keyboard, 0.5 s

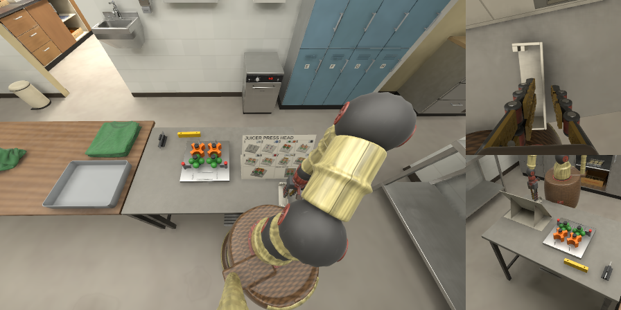R 323 880 310, 0 100 0, 99 0 -14, 24. Base. Camera 1739, 0 84 55, 100 0 0

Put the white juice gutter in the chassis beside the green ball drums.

> f23 s1 q1 x24
